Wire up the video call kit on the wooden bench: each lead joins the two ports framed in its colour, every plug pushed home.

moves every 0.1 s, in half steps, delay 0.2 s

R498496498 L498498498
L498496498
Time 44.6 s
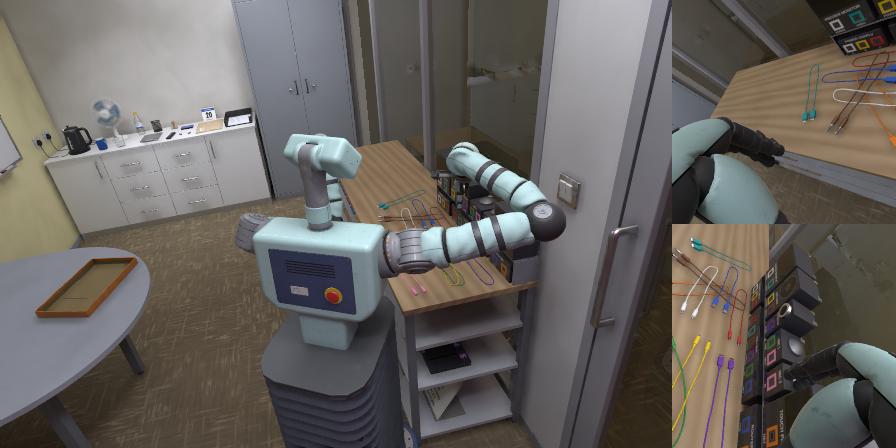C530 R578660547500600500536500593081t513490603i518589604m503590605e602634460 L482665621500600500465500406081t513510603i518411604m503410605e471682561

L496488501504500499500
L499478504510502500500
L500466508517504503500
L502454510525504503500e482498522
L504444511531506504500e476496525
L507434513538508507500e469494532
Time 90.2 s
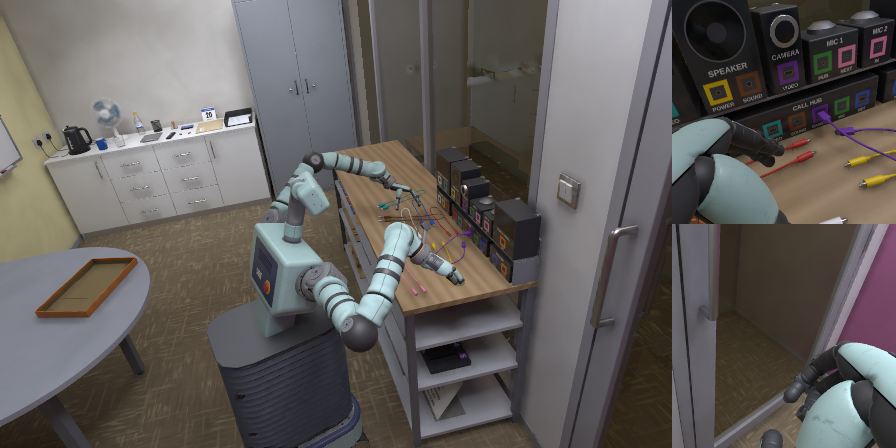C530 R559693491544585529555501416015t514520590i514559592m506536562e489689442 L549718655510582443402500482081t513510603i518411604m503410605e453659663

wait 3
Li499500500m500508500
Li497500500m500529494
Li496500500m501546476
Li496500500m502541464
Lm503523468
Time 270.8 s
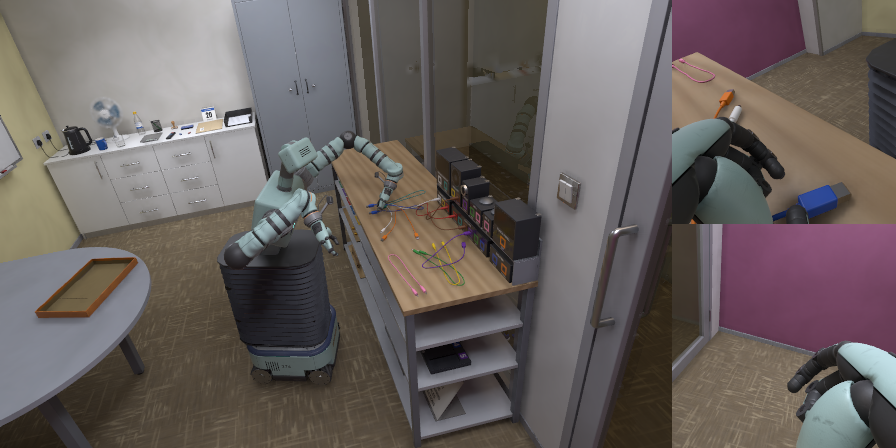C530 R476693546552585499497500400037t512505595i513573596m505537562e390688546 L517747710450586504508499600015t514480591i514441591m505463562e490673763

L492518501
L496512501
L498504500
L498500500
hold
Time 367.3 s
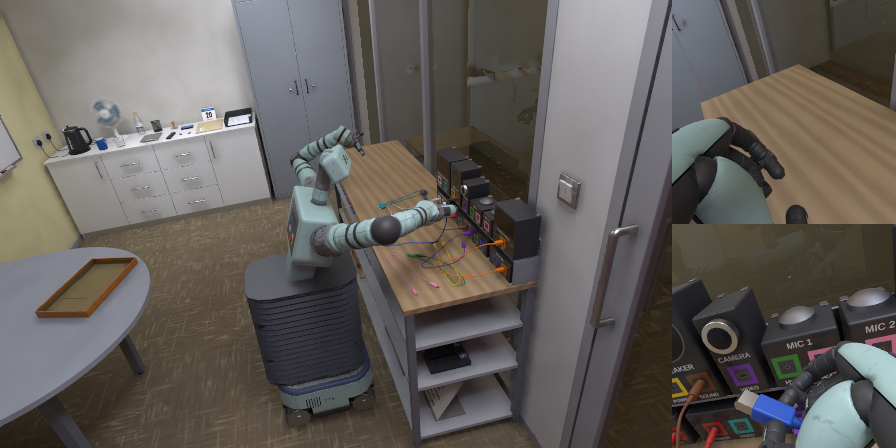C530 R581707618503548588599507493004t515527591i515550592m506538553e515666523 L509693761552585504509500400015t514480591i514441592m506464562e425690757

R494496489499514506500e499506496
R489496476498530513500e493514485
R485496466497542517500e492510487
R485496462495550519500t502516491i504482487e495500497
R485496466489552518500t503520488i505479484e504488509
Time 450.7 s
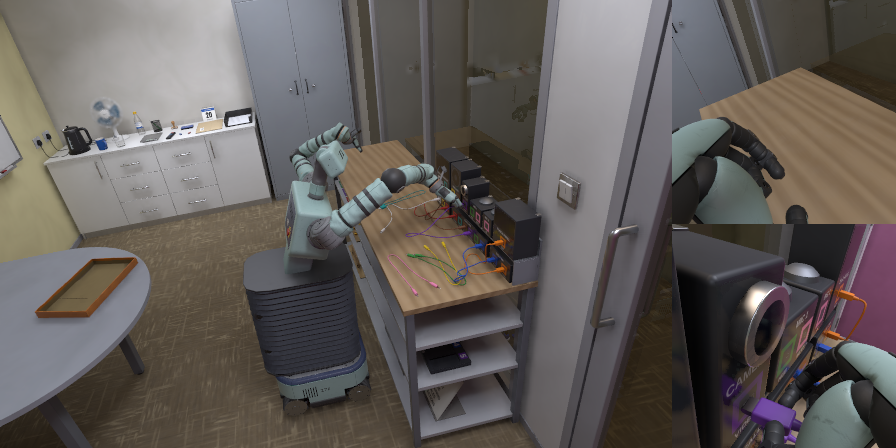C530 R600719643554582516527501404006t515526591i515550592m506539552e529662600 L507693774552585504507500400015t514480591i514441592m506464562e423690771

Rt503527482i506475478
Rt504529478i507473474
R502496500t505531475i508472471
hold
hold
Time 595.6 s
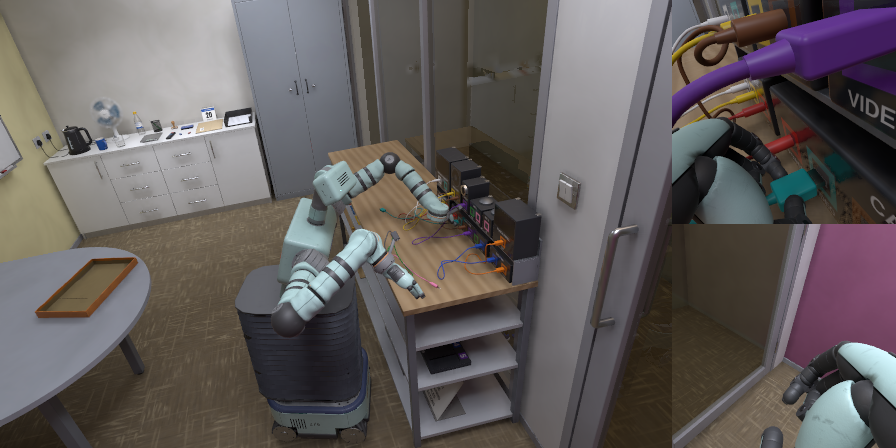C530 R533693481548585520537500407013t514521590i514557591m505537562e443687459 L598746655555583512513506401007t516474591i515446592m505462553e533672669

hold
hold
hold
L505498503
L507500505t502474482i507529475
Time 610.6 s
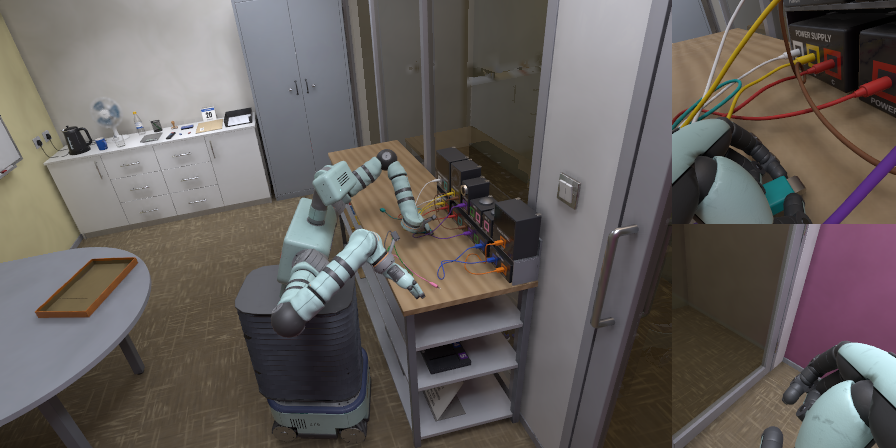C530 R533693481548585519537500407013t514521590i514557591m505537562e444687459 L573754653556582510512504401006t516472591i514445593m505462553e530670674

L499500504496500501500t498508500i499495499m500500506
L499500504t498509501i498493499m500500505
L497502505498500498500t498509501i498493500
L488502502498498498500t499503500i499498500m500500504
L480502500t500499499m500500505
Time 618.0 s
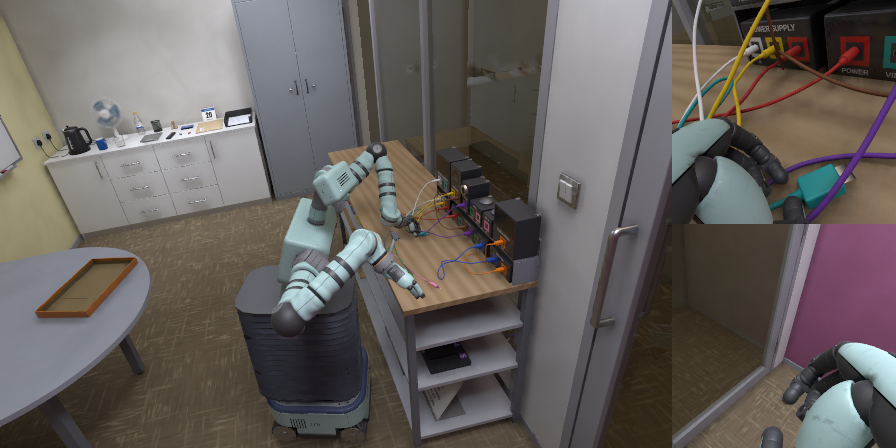C530 R533693481548585519537500407013t514521590i514557591m505537562e444687459 L559754652550585484468500405006t515474590i515447592m506464562e520665686

Lt500503500i501505500
Li501505500
Li500505500
Li500505500
Li501505499
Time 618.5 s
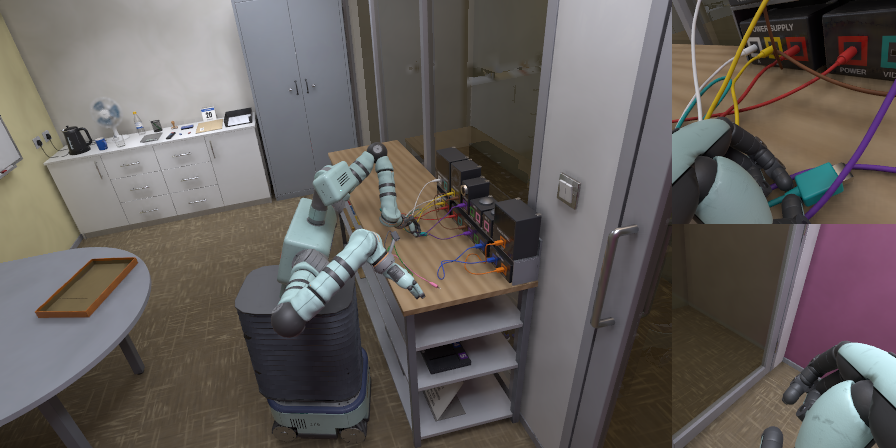C530 R533693481548585519537500407013t514521590i514557591m505537562e444687459 L559754652550585484468500405002t515473590i516454592m506464562e521665685

Li501505499
Lt500495499i501505497
Lt501485494i502512491m500500498
Lt502477487i504518483m500500497
Lt503475485i505520481
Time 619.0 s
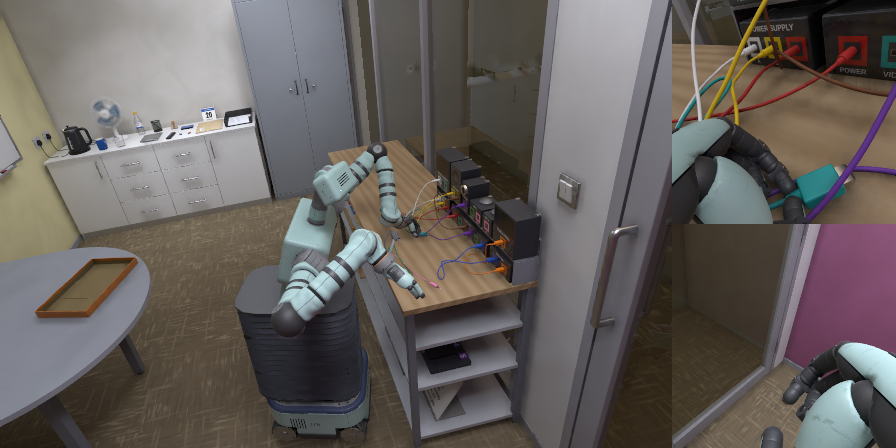C530 R533693481548585519537500407013t514521590i514557591m505537562e444687459 L559754651550585483468500405000t515474590i517459592m506464562e521665685

Li505521480m500500497
Lt503475484
Lt503475483i506521479m500500497
Li506522478
L498500502
L499492504500494502500m500500497
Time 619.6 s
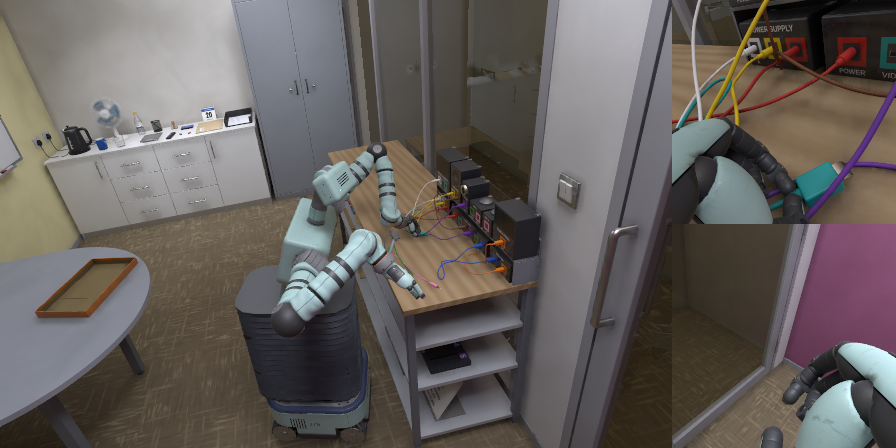C530 R533693480548585520537500407013t514521590i514557591m505537562e444687459 L559754651550585483468500405000t515472591i516458592m506463557e521665685

L501484504500488500500
L503470506500480498500
L505462505500472500500
L505460505500466500500t504475482i506522477m500499499
L505462505500468500500
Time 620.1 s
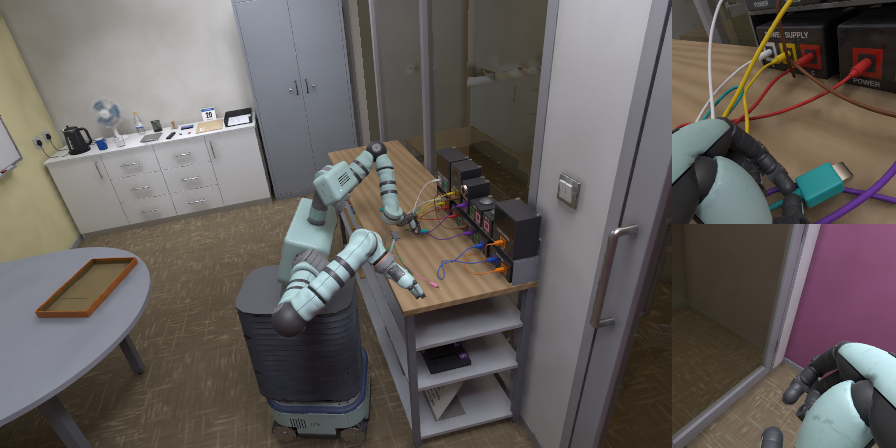C530 R533693481548585519537500407013t514521590i514557591m505537562e444687459 L560750652551585489479500402000t515472591i516458593m506463554e520663685

L503478504500482500500
L500492502
hold
hold
L516496501500494502500
L539494501499488504500
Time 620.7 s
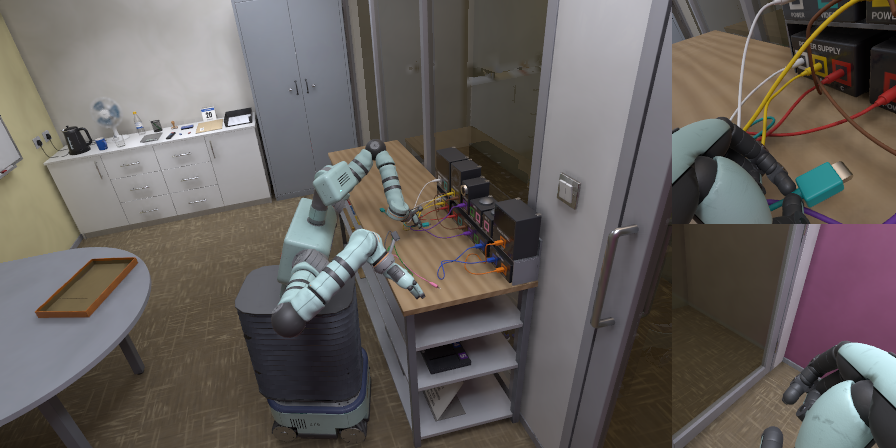C530 R533693481548585519537500407013t514521590i514557591m505537562e444687459 L561744653552585499497500400000t515471591i516458593m506462553e520660682

L555492500497484507500
L563492498498480509500
L565492500498480509500
L563494500495482507500
L555498502496486503500
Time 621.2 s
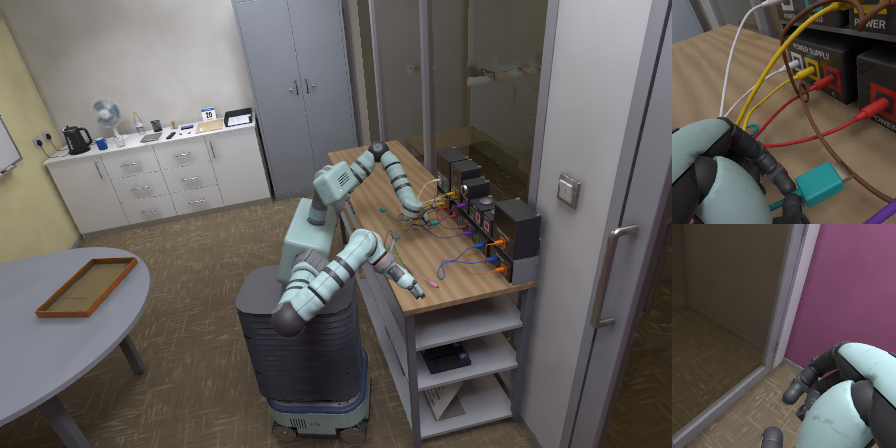C530 R533693481548585519537500407013t514521590i514557591m505537562e444687459 L573743653547588504510499400000t515471591i516458593m506462553e523662678

L547502503498492500500
L540506507
L530510507500500500500
L522508506
L513504506
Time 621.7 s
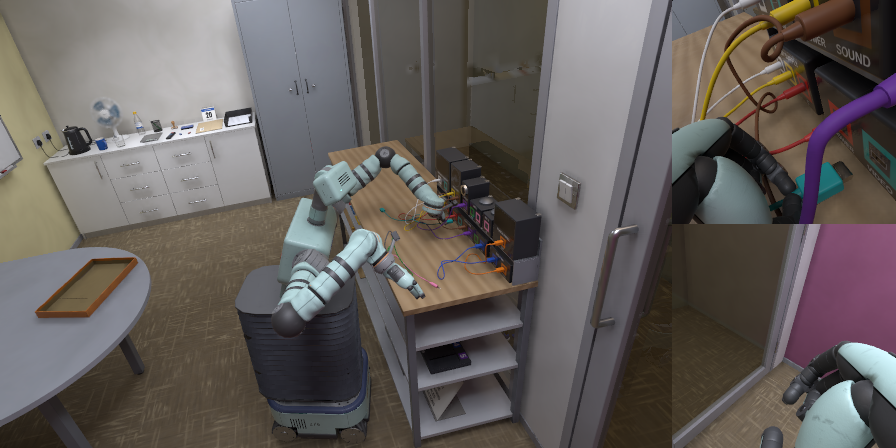C530 R533693481548585519537500407013t514521590i514557591m505537562e444687459 L588744654543590507521497402000t515471591i516458593m506462553e529666672

L505500503
L500498502
hold
hold
L502498502504500499500
L506498501506500499500
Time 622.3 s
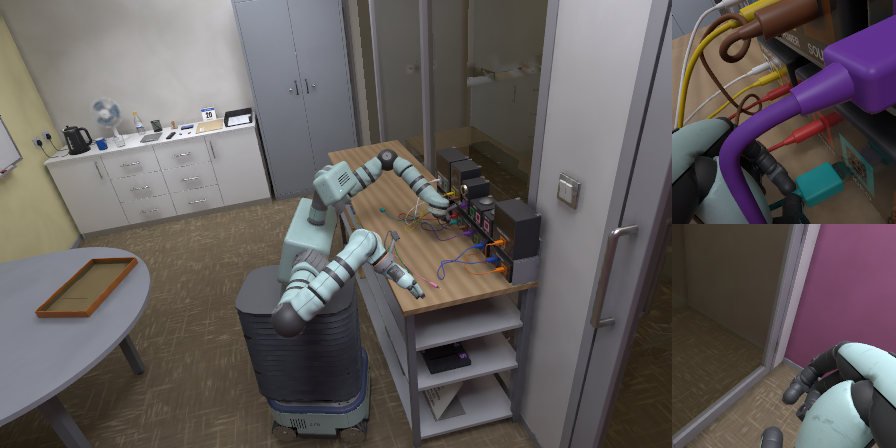C530 R533693481548585519537500407013t514521590i514557591m505537562e444687459 L591746654543590507521498402000t515471591i516458593m506462553e530669671

L506498501
L505498503502500500500
L505498503
L505498503
L507498503
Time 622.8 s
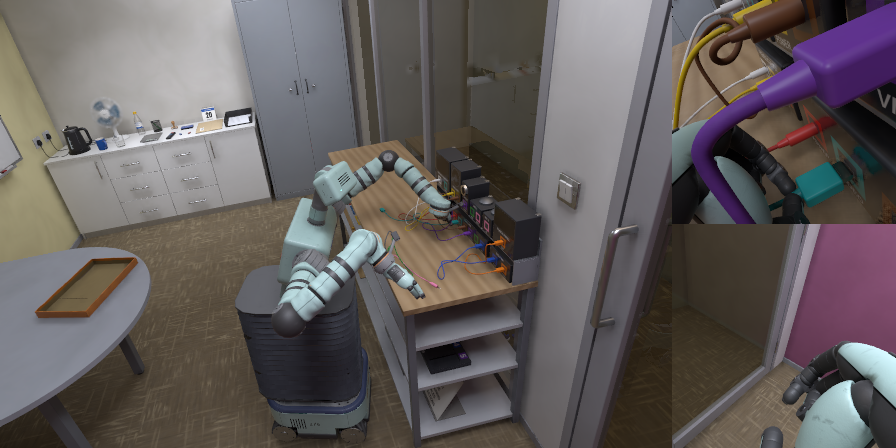C530 R533693480548585520537500407013t514521590i514557591m505537562e444687459 L593746654543590510521501402000t515471591i516458593m506462553e531669669

L507500503
hold
hold
L509498502
L511498502
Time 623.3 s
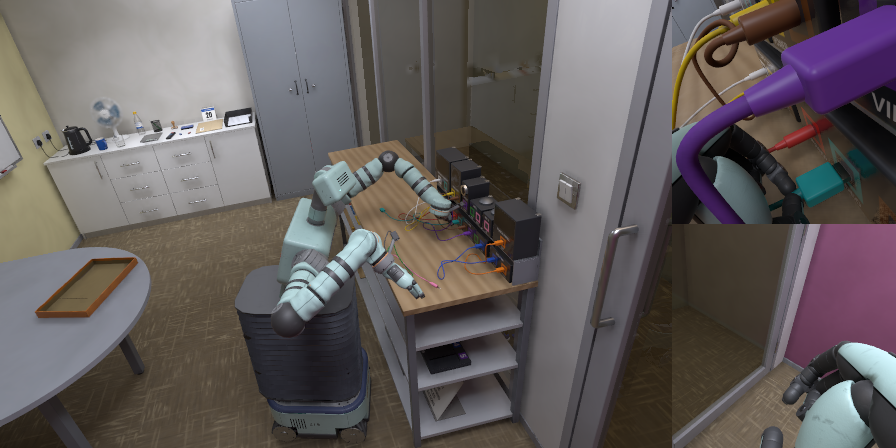C530 R532693481549585520537500407013t514521590i514557591m505537562e444687459 L594746655543590510521501402000t515471591i516458593m506462553e532670668

L513500502
L509502502t504478484i505519481
L504496501
hold
Lt502488493i502508492m500500501
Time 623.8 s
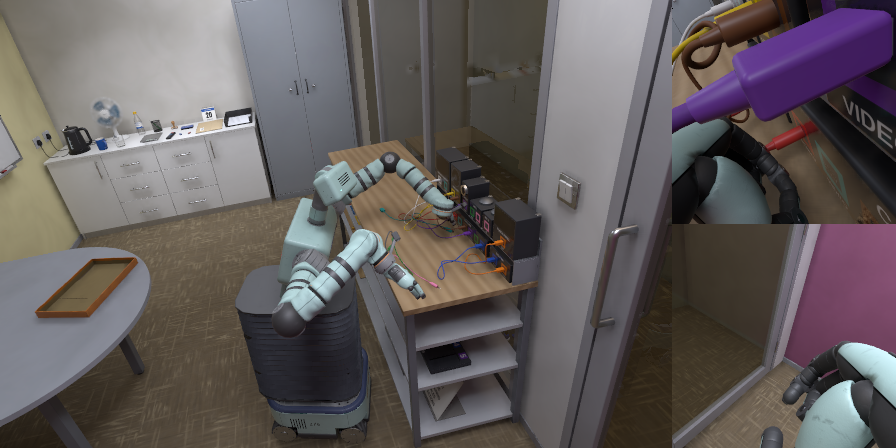C530 R533694480548585519537500407013t514521590i514557591m505537562e444687459 L596746655543590510521501402000t515468590i517461591m506463553e533670667

L498498502m500500502
L498498502
Lt503483489i503514488m500500499
L496496501i504513488
L488496500500508498500t502489493i502507493m499500500
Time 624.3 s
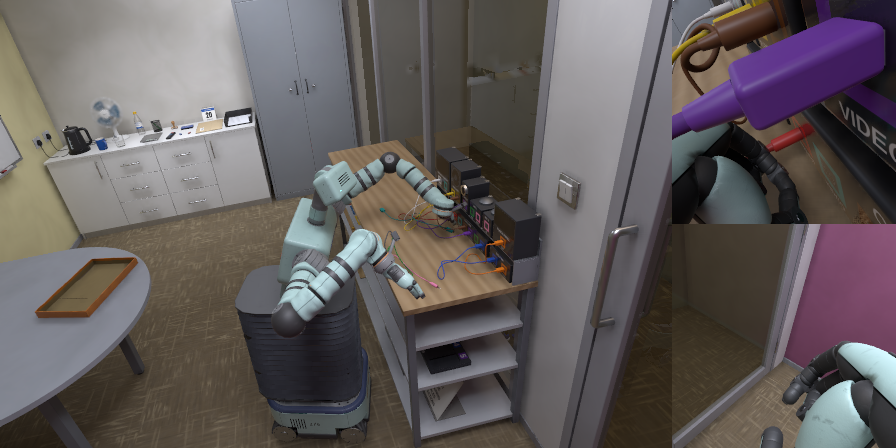C530 R533693481548585519537500407013t514521590i514557591m505537562e444687459 L597746655543590510521501402000t515467590i517460591m506463554e533670667

L480496502499518496500t501501498i500495499m500500502
L472496503501524496500t500509501i499486501m500502507
L468496502501526494500t500510501i499486502m500501508
L465494500499528494500i499490502
L465494500499530496500i499497501
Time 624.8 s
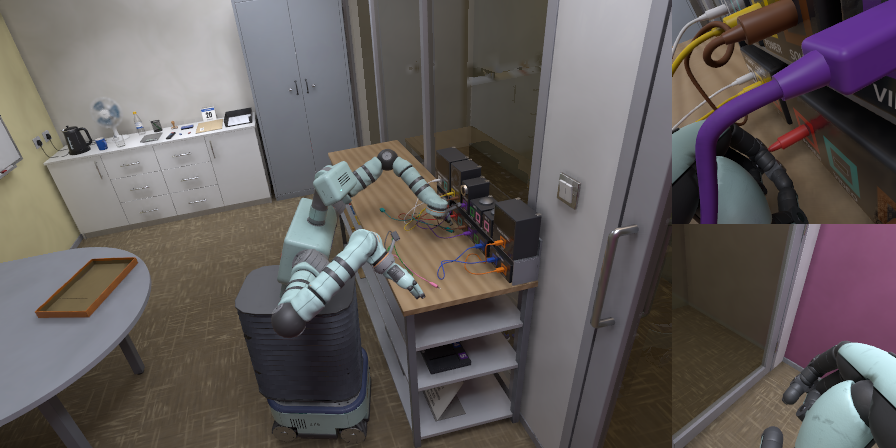C530 R533693481548585520537500407013t514521590i514557591m505537562e443687459 L593746655546589505509501400000t515469589i516454590m506463556e530668672

L465496500499530496500
L467496500497528494500t500500501
L474496501497522496500
L482496499500514498500t500499500
L492498500500506498500t500499500i500501500
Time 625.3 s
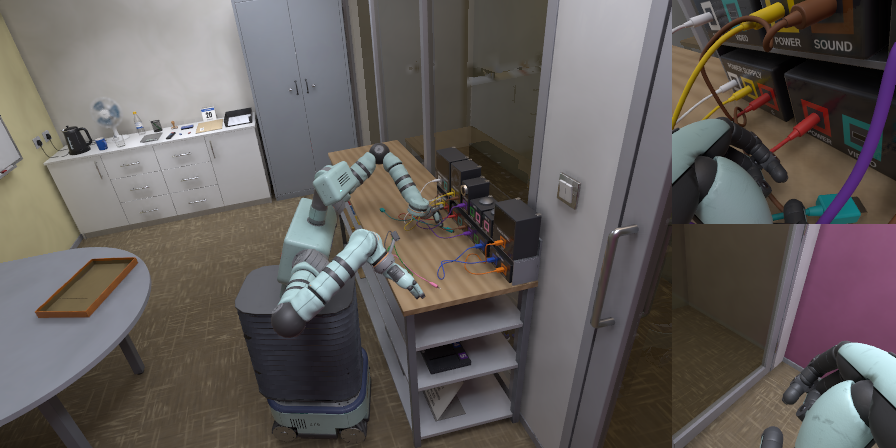C530 R533693481548585520537500407013t514521590i514557591m505537562e444687459 L584745654550586490481500402009t515476590i515445592m505464562e522665683

hold
L498498502500500500500
hold
L498496500500500502500
L504496499501502508500
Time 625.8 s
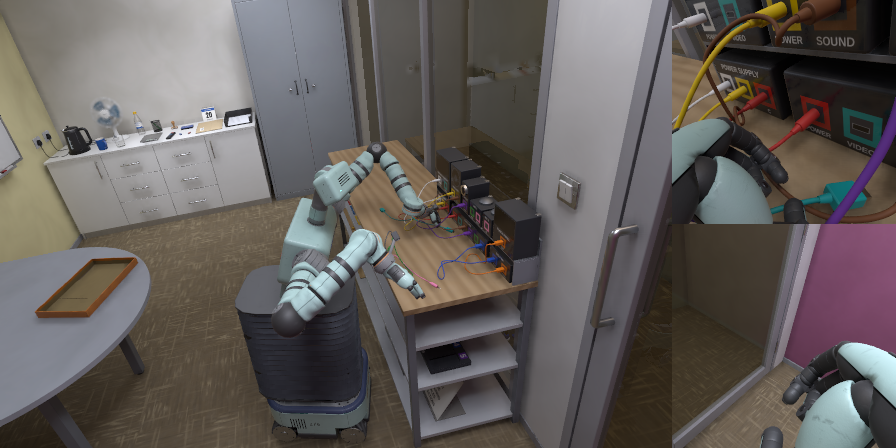C530 R533693481548585519537500407013t514521590i514557591m505537562e444687459 L582745653551585487475500403008t515475591i515446592m505464562e520665685

L512498498505502515500
L519500494506502523500e518506478
L521500492507502527500e523516479
L519504492507502525500
L513508495506502521500
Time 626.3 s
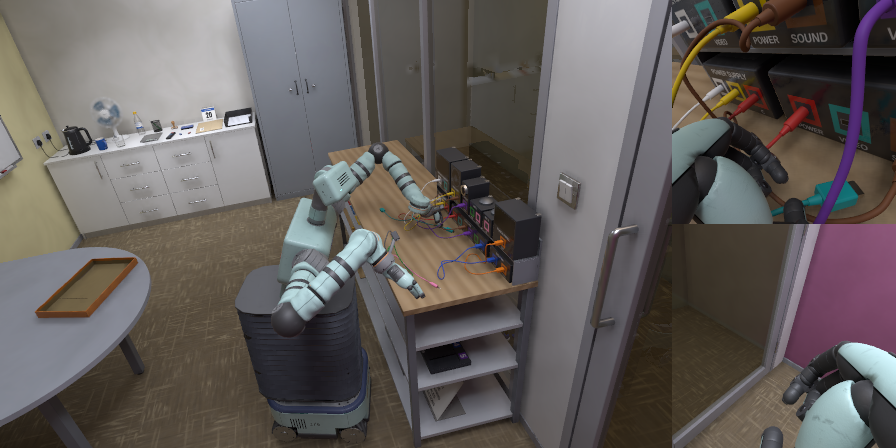C530 R533693481548585519537500407013t514521590i514557591m505537562e444687459 L585745652538592490473500404008t515475591i515446592m505464562e522665683

L506510499502502512500
L498514502
L494514503500500500500
L494510503
L496508503
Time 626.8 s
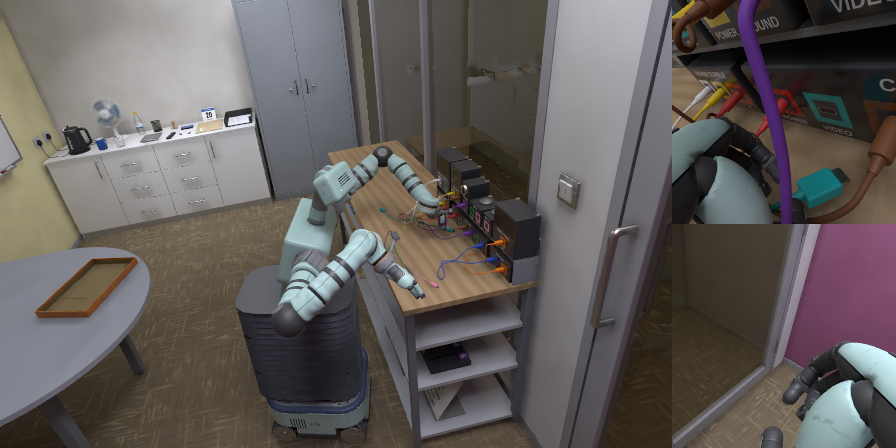C530 R533693481548585519537500407013t514521590i514557591m505537562e444687459 L587749651525596492472500404008t515475591i515446592m505464562e526667679

hold
L498500500
hold
hold
L496490503t499503500i499497499
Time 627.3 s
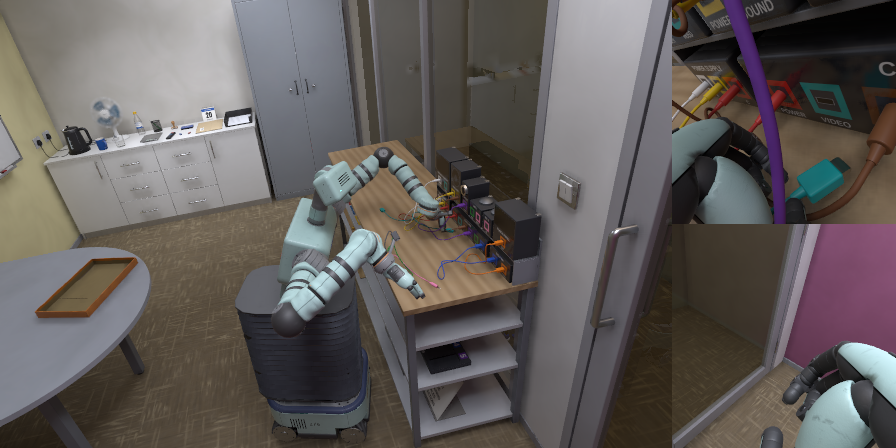C530 R533693481548585519537500407013t514521590i514557591m505537562e444687459 L587751651525596492472500404008t515475591i515446592m505464562e527668679

L498484502t499508500i499493499
L500480502499492496500t499509500
L500480502499482492500t499507500
L504488499498474490500t500502500
L507496497498470488500t500499500
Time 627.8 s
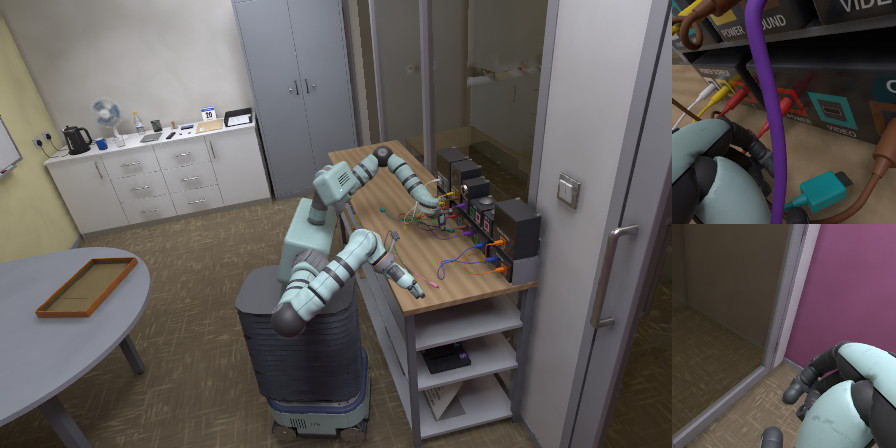C530 R533693481548585519537500407013t514521590i514557591m505537562e444687459 L587749652527596493474500403017t514481590i514440591m505464562e526667679

L509498496500468488500
L507500497500470488500
L504508497500480492500
L500516500
L498520502500498498500
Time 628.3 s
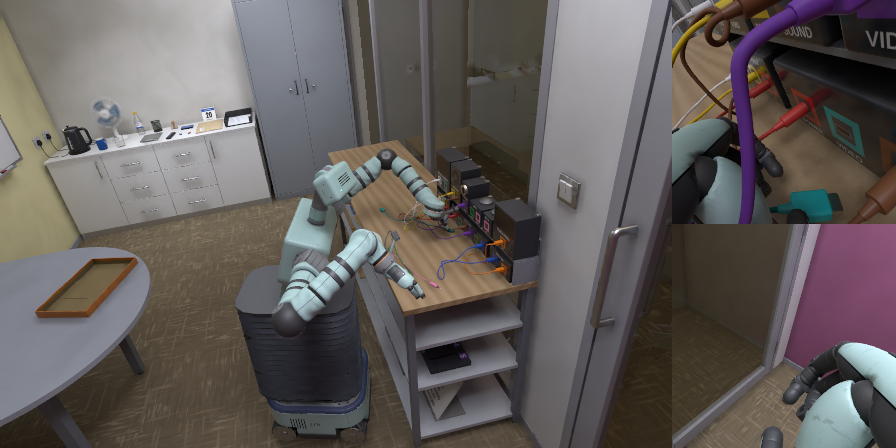C530 R533693481548585519537500407013t514521590i514557591m505537562e444687459 L590748651538592501504500400019t514482590i514439591m505464562e530669673

L496520503
L496518503500500500500
L498512502
L498506500
hold
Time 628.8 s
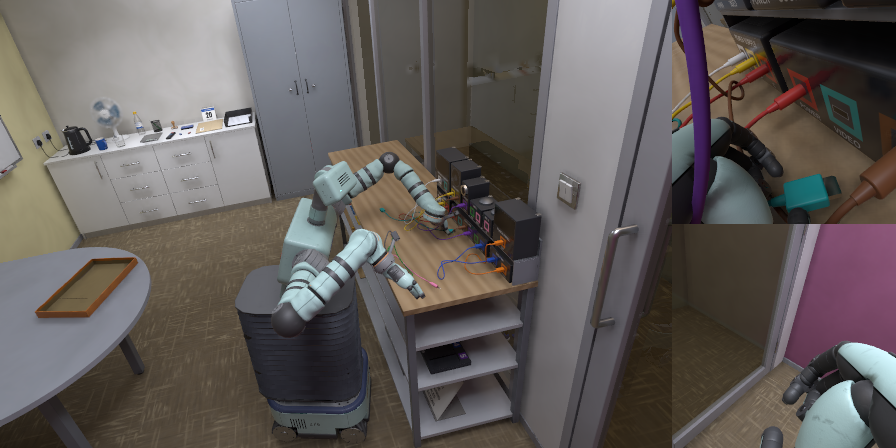C530 R533693481548585519537500407013t514521590i514557591m505537562e444687459 L590753651539592502506500400019t515483590i514439591m505464562e532672671

Lm500500501
Lt497500501
L498500502500502500500t498498501i500502501
L501500504502514500500t499495500i501505500
L503500504502526498500
L505498503500532498500i501505500
L505496503500532498500i500505500
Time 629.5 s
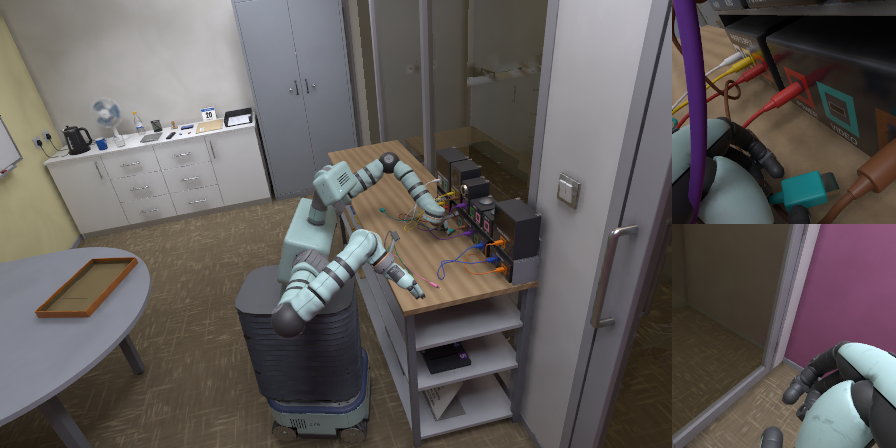C530 R533693480548585520537500407013t514521590i514557591m505537562e444687459 L590754651539592501501500400016t516481590i514441592m505464563e532672672

L503496504500520498500t498498500i500505500
Lt499498500i500505500
Lt499499500i500502499m500500499
Lt499494498i501506497m500500498
Lt500489496i502510495m500500497
